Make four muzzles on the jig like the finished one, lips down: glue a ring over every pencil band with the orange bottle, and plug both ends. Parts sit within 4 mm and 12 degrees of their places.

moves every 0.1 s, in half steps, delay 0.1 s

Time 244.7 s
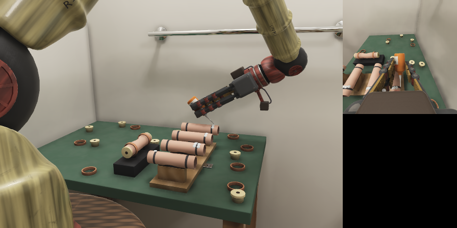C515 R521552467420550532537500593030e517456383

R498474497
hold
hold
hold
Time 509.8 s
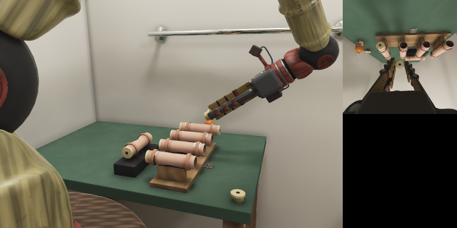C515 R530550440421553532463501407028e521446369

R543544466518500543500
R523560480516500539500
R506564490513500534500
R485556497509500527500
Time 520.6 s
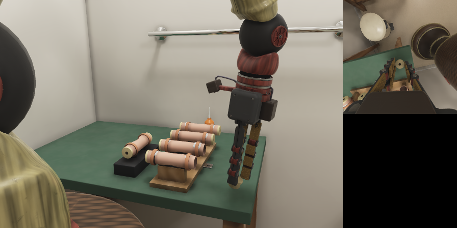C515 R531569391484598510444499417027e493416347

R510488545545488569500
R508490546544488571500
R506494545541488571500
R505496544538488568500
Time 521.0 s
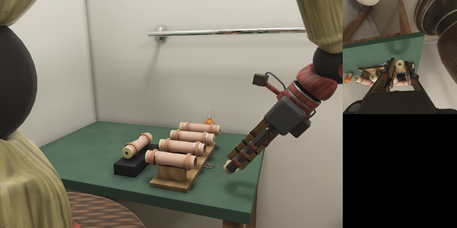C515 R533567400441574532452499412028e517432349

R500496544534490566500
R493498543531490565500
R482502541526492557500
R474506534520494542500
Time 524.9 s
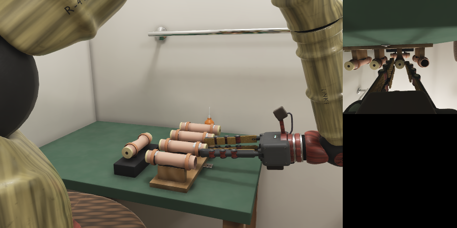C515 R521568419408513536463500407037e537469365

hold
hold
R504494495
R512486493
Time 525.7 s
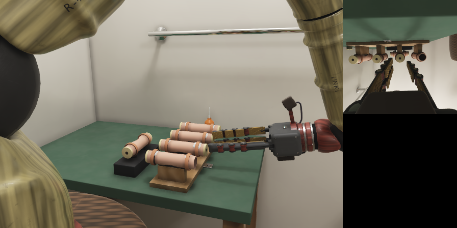C515 R527562418408519533467501406044e537466363

R495438535489476462500
R488450551489474458500
R481466567492472454500
R479478579493472453500
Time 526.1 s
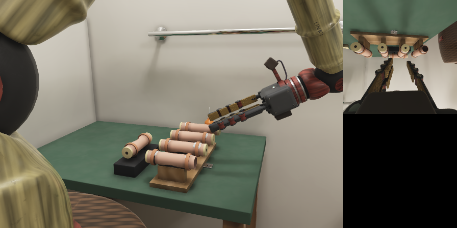C515 R526551426413546515483500401044e526450368

R475486584496472454500
R474488587499474452500
R472488583502474452500
R472488583504474451500
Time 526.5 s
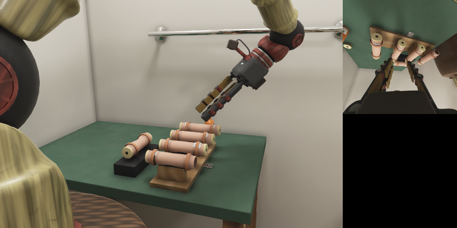C515 R522550441428570500501500400044e511442378

R472492583507474452500
R472492583509474453500
R471494582511472452500
R470498580514472452500
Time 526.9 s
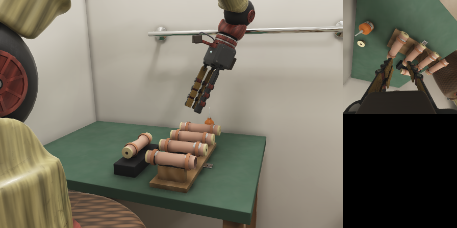C515 R516548461461591491522500403044e496437386

R469512578517470450500
R470532575521470448500
R471556573526466445500
R474570571530466445500
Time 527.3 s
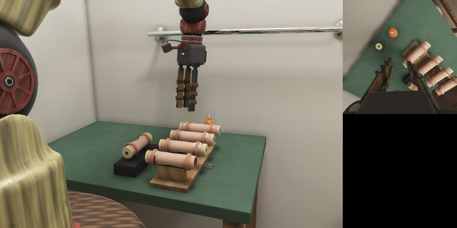C515 R510553478496600498543500410044e481435391

R480570569528468453500
R491560568525474464500
R504544562517484478500
R513528550510492489500
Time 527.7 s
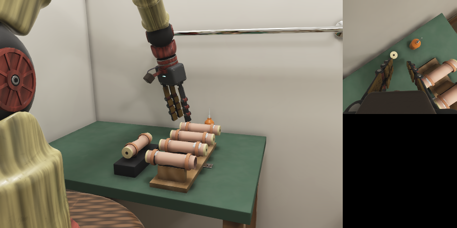C515 R507566493524595518561500421044e471438396

R516512535504498495500
R511506519
R505500509
R502498499
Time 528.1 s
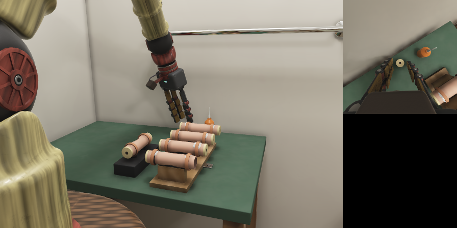C515 R509569500527594521562500422044e471444400

hold
hold
hold
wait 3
R501496497
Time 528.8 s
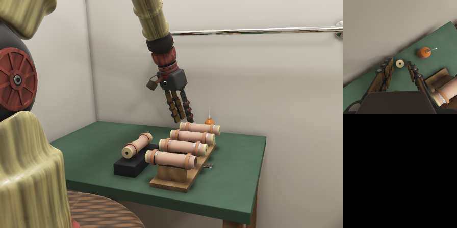C515 R510570500527594521562500422044e471444401

hold
hold
hold
R499504498
R502510499
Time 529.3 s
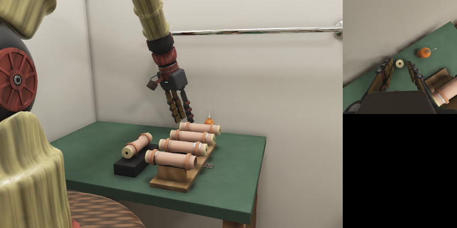C515 R510570500527594521562500422044e471444400

R502518499
R502520499
R499518498
R499510498500500500476
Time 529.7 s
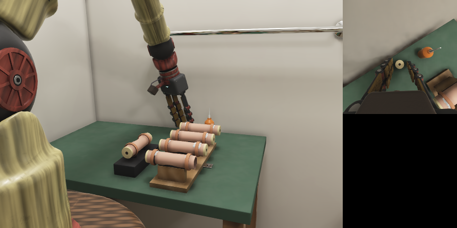C515 R510574500527594521562500422044e472447402

R498504497
hold
hold
R499496498
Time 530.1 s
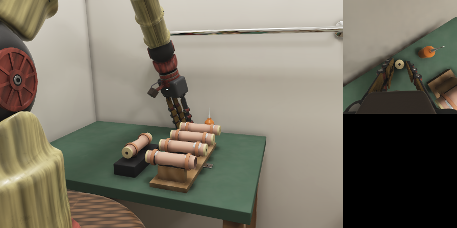C515 R510576500527594521562500422035e472448402

hold
hold
hold
hold
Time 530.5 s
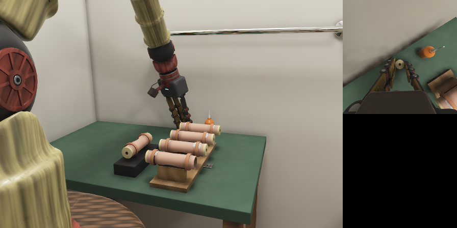C515 R510576500527594521562500422028e472448403

hold
R499496498502500499490
hold
hold
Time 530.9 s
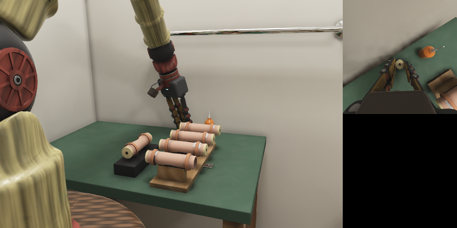C515 R510576500527594522562500422027e472448402

hold
hold
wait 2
R499490494
R496480489
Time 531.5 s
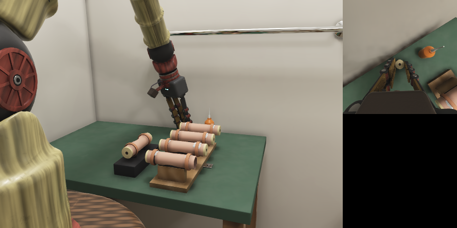C515 R510576500527594522562500422027e472448402

R490464471499500503500
R484450449496504505500
R486432425489510513500
R491418410484518523500
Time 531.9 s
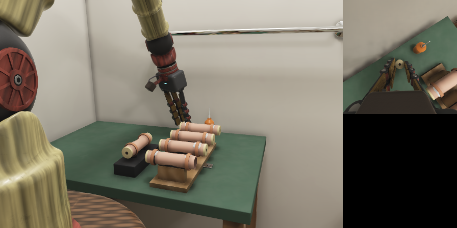C515 R508568493525595520561501421027e471441398

R506412404477528536500
R516416400472534544500
R523434401474536550500
R523454401478534550500
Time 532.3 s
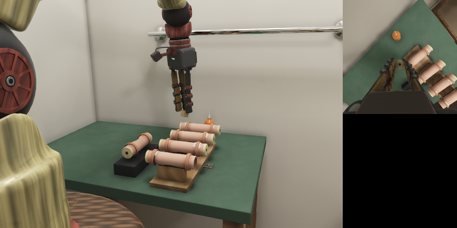C515 R510552474503600503544501410027e475430387

R524478398482532548500
R524490395485530546500
R523500394487528545500
R523500394490528546500
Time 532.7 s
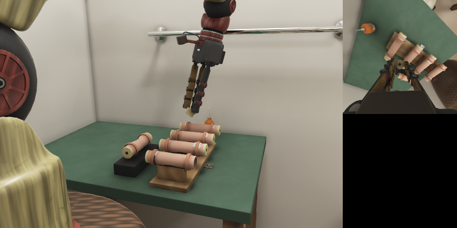C515 R515548453470595495522501403027e487428380

R522500392492530546500
R521502390494530545500
R521504390498528545500
R521506393500528544500
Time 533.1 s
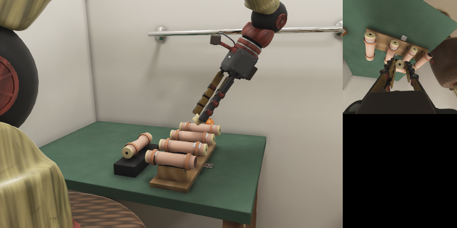C515 R520549432442581500501501400027e500430371

R521514397502528543500
R518524404504528542500
R515536410507526540500
R512548417509524539500
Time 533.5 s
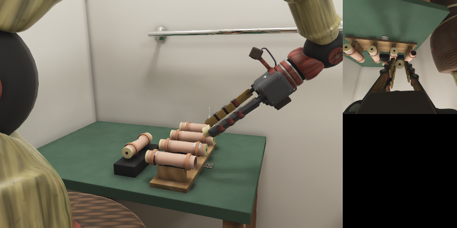C515 R525552411421560516481501402027e515435361

R505552430509522534500
R496552442508520530500
R485540462507514519500
R476530479504508511500
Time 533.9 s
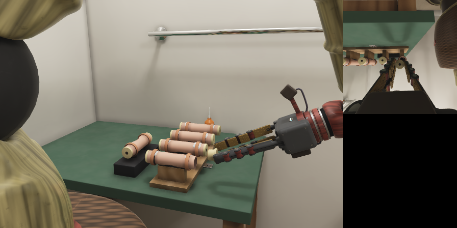C515 R526563398413538532465501406027e530449352

R476516495500504504500
R480508502
R489500502500500500500
hold
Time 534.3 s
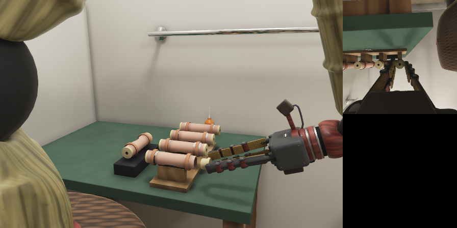C515 R522567397413535535463500407027e533453351

hold
R499496498
hold
R497496499
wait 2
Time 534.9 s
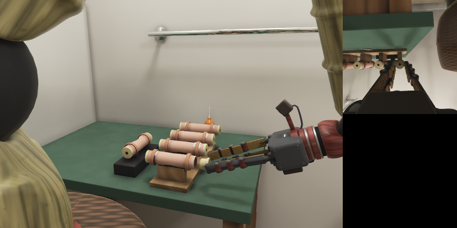C515 R521567397413535535463500407027e533453351

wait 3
R497496499501500497500
R496494500499498494500
R489494502
R486496504
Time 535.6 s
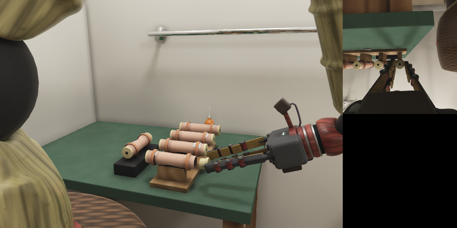C515 R521567398414537534463501407027e532452351

R484498505
R488496503
R489496502
R489496502
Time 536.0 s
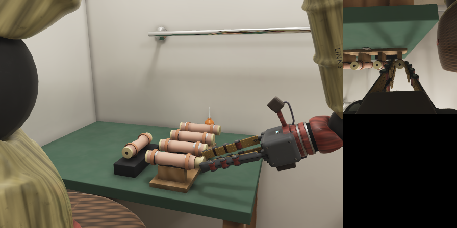C515 R518567399414537534463500407027e531451352

hold
hold
R487496501
R479496503
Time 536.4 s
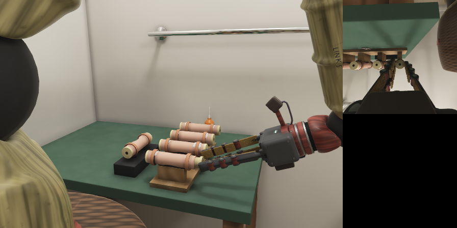C515 R518567399414537534463501407027e530450353

R472496507
R466498509
R460500512
R460502512
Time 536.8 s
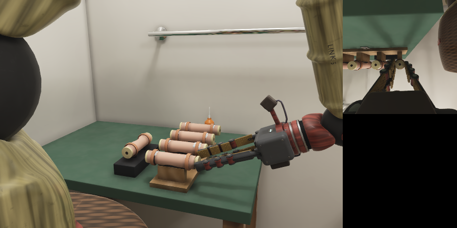C515 R516567400414538534463501407027e528449353

R466500509
hold
hold
R481500504
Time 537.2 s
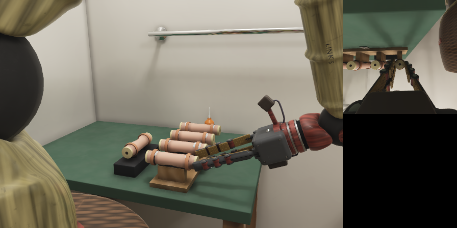C515 R515567400415539534463501407027e528448354

R495498499500500504516
R499498498
hold
hold
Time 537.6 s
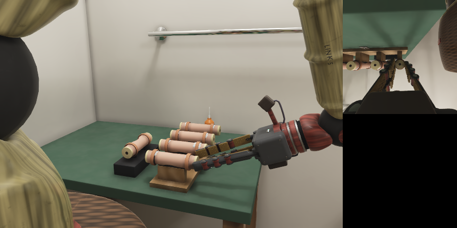C515 R515567400414538534463501407028e528449353

hold
hold
R500496496500500500508
R504492495
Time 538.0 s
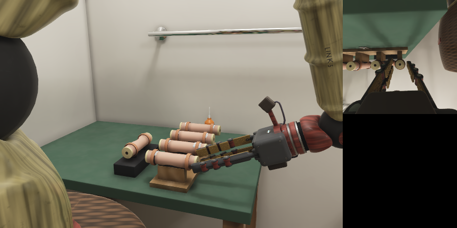C515 R515567400414537534463500407044e529450354

R514486496
R527472507500502500500
R535456524500504500500
R539442554502506499500
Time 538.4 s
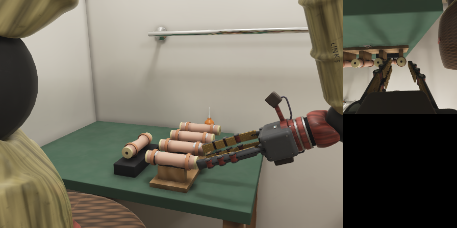C515 R519564401414537535462500407051e529449353

R539438582502508499500
R537446606500510500500
R536460620500512500500
R536476629500512500500
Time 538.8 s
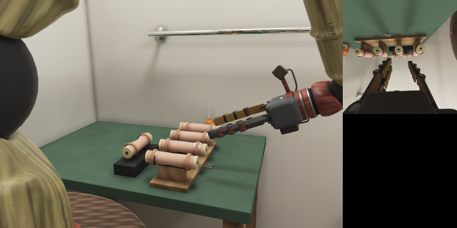C515 R527553419416538539457500410051e527446357

R538490633501514502500
R538498636503514501500
R538502636502514499500
R536516629502514499500
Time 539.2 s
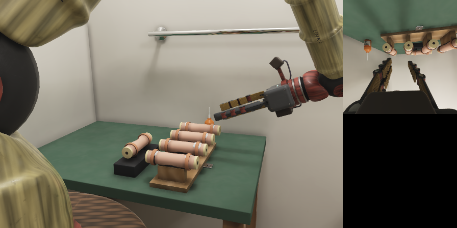C515 R535551447419538546451500413051e527453368

R533536620502516499500
R526560608502514499500
R519572596502514499500
R505570576502512499500
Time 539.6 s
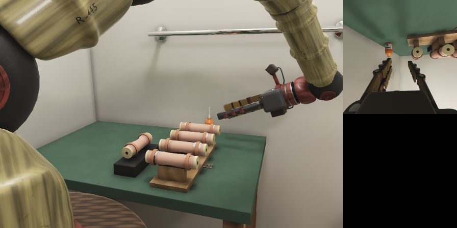C515 R542560471423538551444500417051e530468380

R494554557502510499500
R487530533
R486514515
R493502504
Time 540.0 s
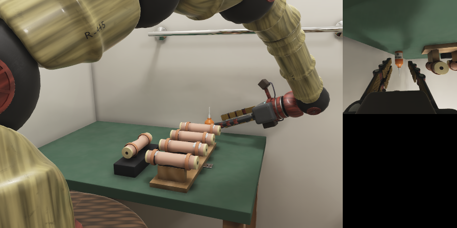C515 R541570482425538555441500420051e530481386

hold
R499498498
hold
hold
